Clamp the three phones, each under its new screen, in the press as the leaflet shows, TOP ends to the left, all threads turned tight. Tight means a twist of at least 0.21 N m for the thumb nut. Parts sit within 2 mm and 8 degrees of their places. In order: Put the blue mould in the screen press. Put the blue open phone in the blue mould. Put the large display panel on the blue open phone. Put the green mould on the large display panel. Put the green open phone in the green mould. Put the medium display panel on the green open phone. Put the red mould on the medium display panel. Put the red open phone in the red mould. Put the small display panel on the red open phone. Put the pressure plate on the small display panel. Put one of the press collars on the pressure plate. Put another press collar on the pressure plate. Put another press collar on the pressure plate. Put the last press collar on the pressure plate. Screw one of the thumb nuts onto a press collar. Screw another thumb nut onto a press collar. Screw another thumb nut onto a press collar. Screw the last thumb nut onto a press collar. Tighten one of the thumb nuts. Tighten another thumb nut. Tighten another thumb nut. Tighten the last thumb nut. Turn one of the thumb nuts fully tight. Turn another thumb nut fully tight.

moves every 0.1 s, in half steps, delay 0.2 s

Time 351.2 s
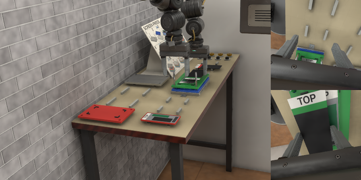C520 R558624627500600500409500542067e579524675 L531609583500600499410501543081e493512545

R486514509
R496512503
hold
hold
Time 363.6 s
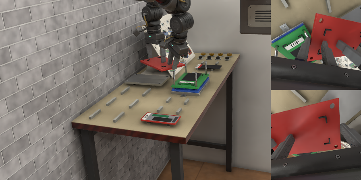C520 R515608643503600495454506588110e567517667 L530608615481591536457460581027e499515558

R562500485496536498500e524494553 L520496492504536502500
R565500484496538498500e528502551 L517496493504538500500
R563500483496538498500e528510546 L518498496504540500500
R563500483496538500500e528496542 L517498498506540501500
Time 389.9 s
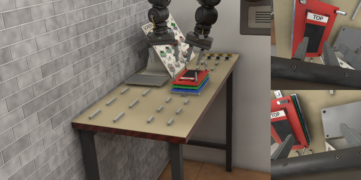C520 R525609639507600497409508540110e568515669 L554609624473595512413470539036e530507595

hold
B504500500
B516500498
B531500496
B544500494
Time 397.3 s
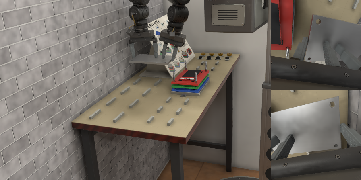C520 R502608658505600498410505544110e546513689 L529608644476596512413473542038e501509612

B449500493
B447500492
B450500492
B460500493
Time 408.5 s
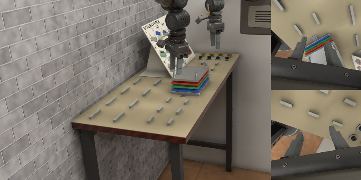C520 R596610693500600496483504598055e642513719 L531607591493599514458485589044e496506551

R558546587503468499500 L475502457493444492500
R554554583504468500488 L475500457493444492500
R549560575504470502500 L476500460493444492500
R547562570504472502500e532538499 L478500461496446491500
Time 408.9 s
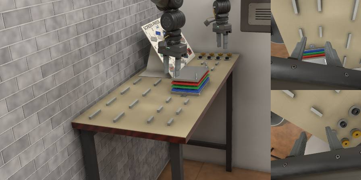C520 R609618713501600497461503592039e659515721 L526607582494600505424492565044e494504545

R540554557502476501500e529540497 L480500465497450492500e492496451
R530540543502482501500 L485500469497458492500
R516522524502490501500 L491498482497476496500
hold
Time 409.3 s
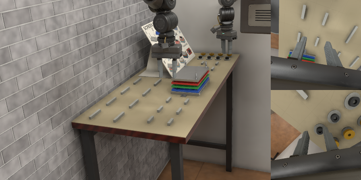C520 R618630727500600499445501583034e666523721 L522607575499600501405499532044e492504535

L500500500500500500500
hold
hold
R497506501
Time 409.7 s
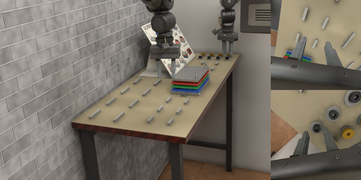C520 R620632729500600499442500582034e667524721 L521607573500600500403500526044e492504532

R495512502
R496518503
R497518501
R500520500
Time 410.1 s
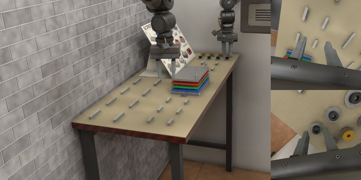C520 R619634729500600500442500582034e666525721 L521607573500600500403500526044e492504532

R500518500
hold
hold
hold
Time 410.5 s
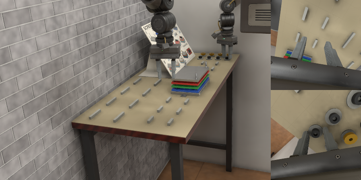C520 R619638729500600500442500582034e664527721 L521607573500600500403500526044e492504532

R501500498502502501482
hold
R500500500500500500500
hold
hold
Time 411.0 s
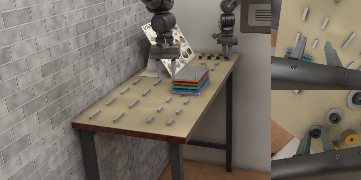C520 R619638729500600500443500582019e665528721 L521607573500600500403500526044e492504532

R501500498500500500496
hold
hold
hold
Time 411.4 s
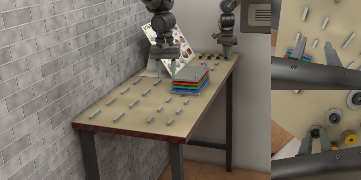C520 R619638729500600500443500582019e664528721 L521607573500600500403500526044e492504532

R498476499
R496448491
R480426465
R468414436
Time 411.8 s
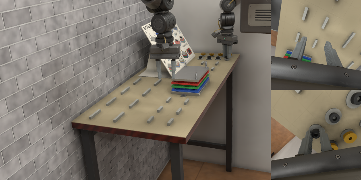C520 R619635729500600500443500582019e665527721 L521607573500600500403500526044e492504532

R457408414
R453410405
R448422398e441460501 Le500498500
R445438390e416462496
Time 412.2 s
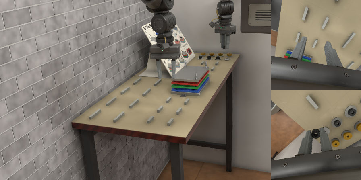C520 R612617715499600501443499582019e666519721 L521607573500600500403500526044e492504532

R441460381
R438478377
R437494374
R435500373e359500462
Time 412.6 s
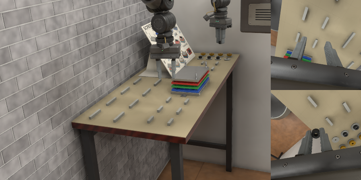C520 R601606692500600501443499582019e651512721 L521607573500600500403500526044e492504532

R436504372e347484442
R437502374e352482429
R439502375e362492418
R439504375
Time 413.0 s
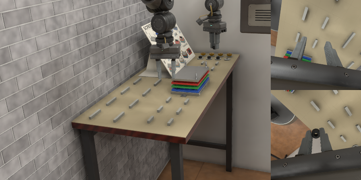C520 R587606666500600500443500582019e621511713 L521607573500600500403500526044e492504532

R437504374
R439502375
R439502375
R439504375500500500500
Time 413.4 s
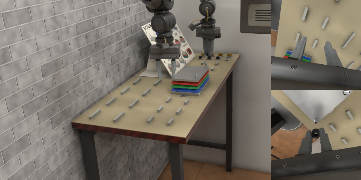C520 R574607640500600500443500582019e594511694 L521607573500600500403500526044e492504532

R442506383e431506391
R448510396
R460514420
R474516446
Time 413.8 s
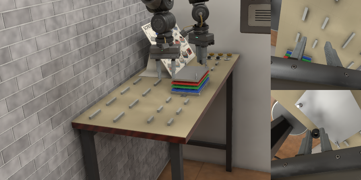C520 R562608615501600501443500582019e576513671 L521607573500600500403500526044e492504532

R484510474
R495504493
hold
hold
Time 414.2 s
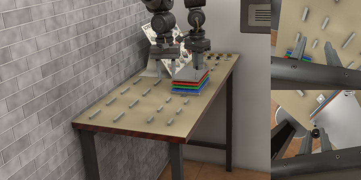C520 R557610605500600500443500582019e571516658 L521607573500600500403500526044e492504532

hold
hold
R491504495
R483508489
R487510491
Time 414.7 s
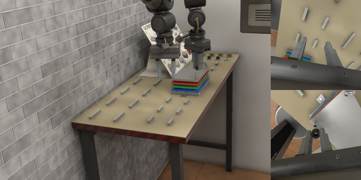C520 R557610605500600500443500582019e571516658 L521607573500600500403500526044e492504532

R496512495
R500512500
R500512500
hold
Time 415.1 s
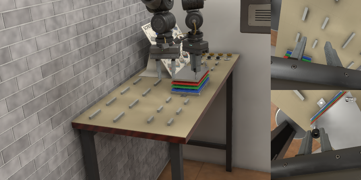C520 R555612603500600500443500582019e570518656 L521607573500600500403500526044e492504532

hold
R500500500
hold
hold
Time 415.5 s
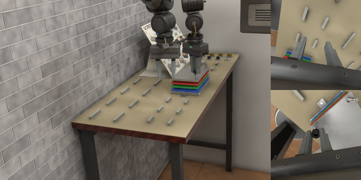C520 R555614603500600500443500582019e570519655 L521607573500600500403500526044e492504532

hold
R502516501
R500532500
R500532500
R500522500
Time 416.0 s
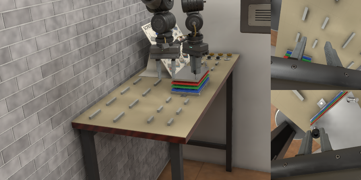C520 R555615603500600500443500582019e570520655 L521607573500600500403500526044e492504532

R502512501
hold
R500500500
hold
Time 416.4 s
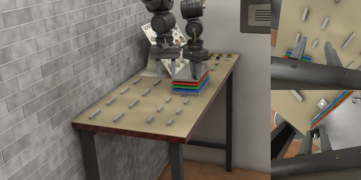C520 R555620603500600500443500582019e570524655 L521607573500600500403500526044e492504532

hold
R500500500500500500514
hold
hold
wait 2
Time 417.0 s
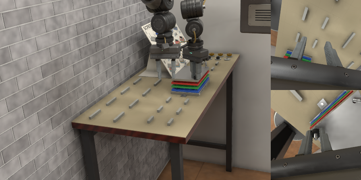C520 R555620603500600500443500582019e570524655 L521607573500600500403500526044e492504532

hold
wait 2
R500474500
R503448504
R509438521
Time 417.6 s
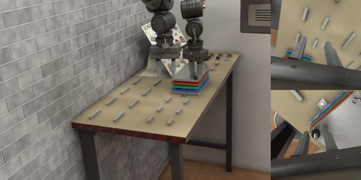C520 R555620603500600500443500582033e570524655 L521607573500600500403500526044e492504532

R520446544
R534468581
R545490612
R552502629e566486620
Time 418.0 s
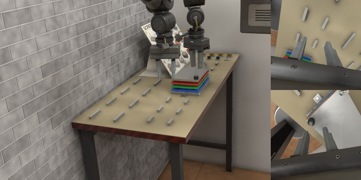C520 R557609609500600500443500582033e572516660 L521607573500600500403500526044e492504532

R554504630
R553504627
R554504625
R553502627
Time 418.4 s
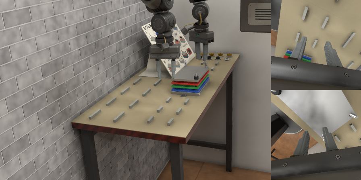C520 R568609635500600500443500582033e584513683 L521607574500600500403500526044e491504532

R553502627
R554504625e616492579
R553502627e619490567
R553502627e618494555
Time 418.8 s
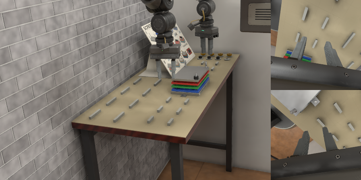C520 R579609662500600500443500582033e606512704 L521607573500600500403500526044e492504532

R552504625e614498544
R549512621500500500500e605504533
R549522618e595510525
R544530609e575512517
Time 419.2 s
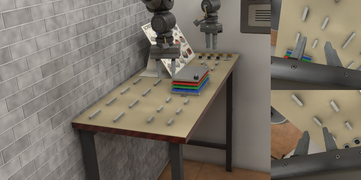C520 R589610688500600500443500582033e631511716 L521607573500600500403500526044e492504532

R543538604
R540546596
R537552592
R535554588e533544502
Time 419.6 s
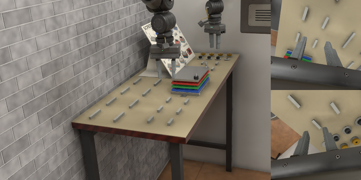C520 R599617711500600499443501582033e647514720 L521607573500600500403500526044e492504532

R535556584
R531548570
R523536555
R511520531
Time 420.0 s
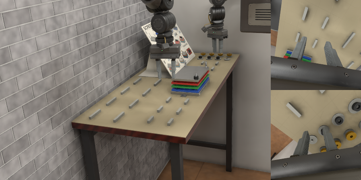C520 R606629729500600500443501582033e654522721 L521607573500600500403500526044e492504532

hold
hold
hold
hold
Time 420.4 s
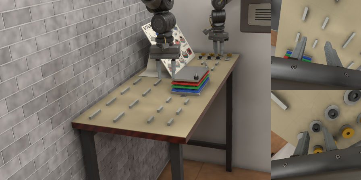C520 R608632735500600500443500582033e655525721 L521607573500600500403500526044e492504532

R498506499500502500500
R494514499
R495518497
R496518498
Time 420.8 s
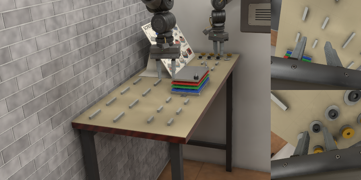C520 R608633734500600500443500582033e654525721 L521607573500600500403500526044e492504532

R500518500
R500518500
R500512500
hold
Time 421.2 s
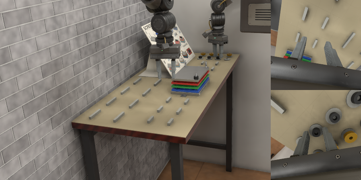C520 R608637734500600500443500582033e653527720 L521607573500600500403500526044e492504532

hold
R500498500500500500484
hold
hold
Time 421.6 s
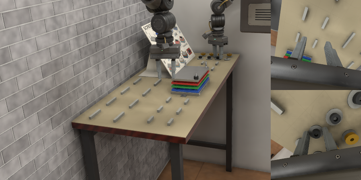C520 R608638734500600500443500582033e652528720 L521607573500600500403500526044e492504532

hold
R500500500500500500496
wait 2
R499476497
R494450490
R478426464
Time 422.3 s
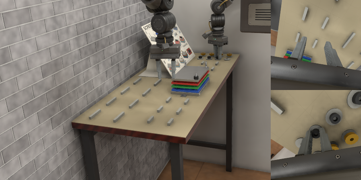C520 R608638734500600500443500582019e652528720 L521607573500600500403500526044e492504532

R461414437
R452408420
R445408410e468448497
R439422400e448452495
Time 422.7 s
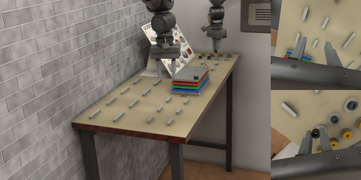C520 R603625728500600500443500582019e654521721 L521607573500600500403500526044e492504532

R434438393
R429458386
R429480381
R427494380e392498466
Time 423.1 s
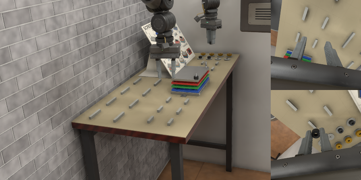C520 R591608708500600500443500582019e644512720 L521607573500600500403500526044e491503532

R426500379e384502455
R427502380e384506446
R426500379e388506441
R427504380e389510428
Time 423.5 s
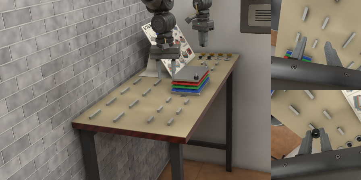C520 R576606683501600500443500582019e622511713 L521608573500600500403500526044e492504532

R427504380e394510422
R426504379e396498409
R426504382e404488402
R426502382e413492395
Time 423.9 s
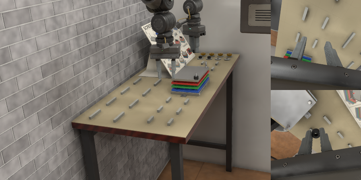C520 R561606658501600500443500583019e598513698 L521607573500600500403500526044e492504532

R427502380e422506391
R433506390e435510396
R439510400
R453514426
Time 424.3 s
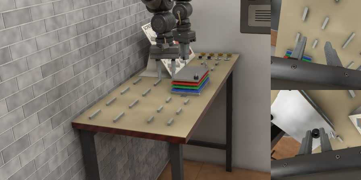C520 R546607634501600500443500582019e580512676 L521607573500600500403500526044e492504532

R467516447
R484510474
hold
hold
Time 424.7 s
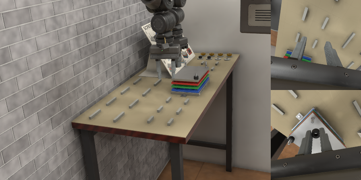C520 R535610617501600500443500582019e571515659 L521607573500600500403500526044e492504532

hold
hold
R489504494
R481510490
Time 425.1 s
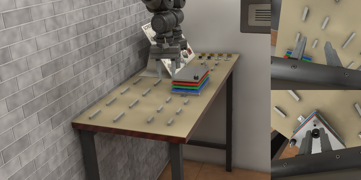C520 R535610616500600500443500582019e571516658 L521607573500600500403500526044e492504532

R487512491
R496512495
R500512500
R502512501
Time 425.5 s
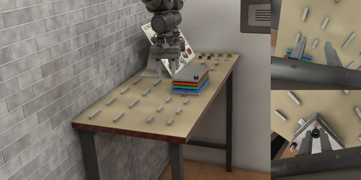C520 R532612614501600500443500582019e570517655 L521607573500600500403500526044e492504532

hold
hold
R500500500
hold
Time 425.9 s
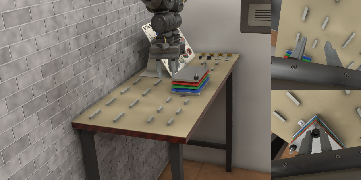C520 R532614614500600500443500582018e570519654 L521607573500600500403500526044e492504532

hold
R500516500
R500530500
R500532500
R500524500
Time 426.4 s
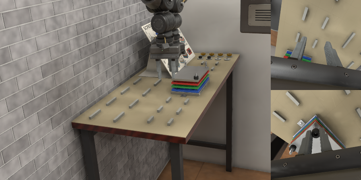C520 R532615614500600500443500582018e569519654 L521607573500600500403500526044e492504532

R500514500
hold
hold
R502500501500500500514
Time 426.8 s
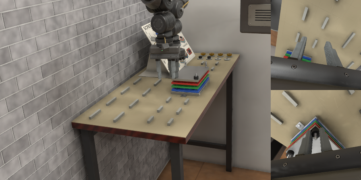C520 R532620614500600500443500582018e569523653 L521607573500600500403500526044e492504532

hold
hold
hold
hold
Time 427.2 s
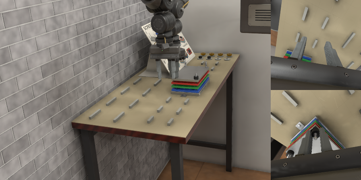C520 R532620614500600500443500582025e569523653 L521607573500600500403500526044e492504532

hold
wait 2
R500476500
R501450503500500500503
R510438519
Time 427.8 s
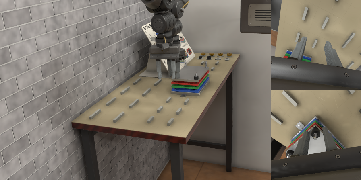C520 R532620614500600500443500582032e569523653 L521607573500600500403500526044e492504532

R522444543
R540468580
R554490608
R564502624500500500500
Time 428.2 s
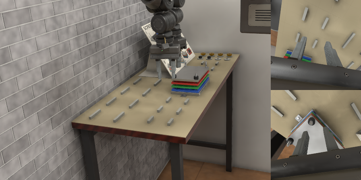C520 R535609620500600500443500582035e571515659 L521607573500600500403500526044e492504532

R564504624
R562504623
R561502620
R563502621e584486585
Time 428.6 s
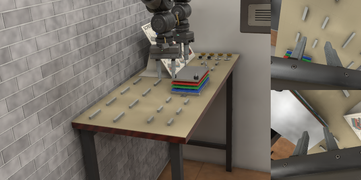C520 R548609645500600500443500582035e583513682 L521607574500600500403500526044e492504532

R563502621
R562504623
R564504624
R561504620
